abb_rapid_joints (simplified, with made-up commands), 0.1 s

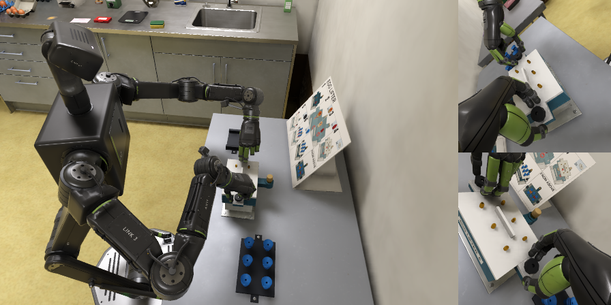R joints 67 48 -70 123 47 -80 57, 460 -137 119, 0 -1 -100, 97 24 -1, 35, tips 15 21 124, 24 71 125, 6 71 126, -10 40 61, -22 40 54. L joints 68 23 -58 71 96 -87 -62, 516 60 118, 0 0 -100, 26 97 0, 38, tips 15 -20 124, 24 -73 125, 6 -73 125, -10 -40 66, -21 -39 59. Torso joints 452. Base. Camera 333 -746 938, 11 71 -70, 99 -14 1
T_ROB_R: MoveAbsJ [66.7,48.0,-69.9,123.5,47.2,-80.4,57.4], v10, fine, tool0;
T_ROB_R: g_MoveTo 34.9;
T_ROB_R: Set_thumb [14.9,21.3,124.2];
T_ROB_R: Set_index [23.9,71.1,125.4];
T_ROB_R: Set_middle [6.3,71.3,125.8];
T_ROB_R: Set_ring [-9.8,40.2,60.7];
T_ROB_R: Set_little [-22.0,40.1,54.3];
T_ROB_L: MoveAbsJ [68.4,22.6,-57.6,71.4,95.9,-87.5,-62.2], v10, fine, tool0;
T_ROB_L: g_MoveTo 37.5;
T_ROB_L: Set_thumb [15.1,-20.2,124.3];
T_ROB_L: Set_index [23.6,-72.8,125.3];
T_ROB_L: Set_middle [6.5,-72.8,125.2];
T_ROB_L: Set_ring [-9.9,-40.1,66.3];
T_ROB_L: Set_little [-21.3,-39.3,59.3];
Set_torso [452.1];
Set_base [0.0,0.0,0.0];

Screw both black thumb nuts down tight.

T_ROB_R: MoveAbsJ [67.8,52.8,-70.1,119.0,61.9,-65.2,29.4], v200, fine, tool0;
T_ROB_R: Set_thumb [14.6,21.6,124.2];
T_ROB_R: Set_index [24.0,71.4,125.5];
T_ROB_R: Set_middle [6.3,71.5,125.7];
T_ROB_R: Set_ring [-9.9,40.0,62.3];
T_ROB_R: Set_little [-21.0,39.5,57.5];
T_ROB_L: MoveAbsJ [68.3,22.6,-57.7,71.3,95.7,-87.4,-62.3], v20, fine, tool0;
T_ROB_L: g_MoveTo 38.3;
T_ROB_L: Set_thumb [15.3,-20.9,124.8];
T_ROB_L: Set_index [23.9,-74.6,126.1];
T_ROB_L: Set_middle [6.5,-72.9,125.2];
T_ROB_L: Set_ring [-10.0,-40.1,66.4];
T_ROB_L: Set_little [-20.6,-39.3,59.1];
Set_base [-0.1,0.0,0.0];
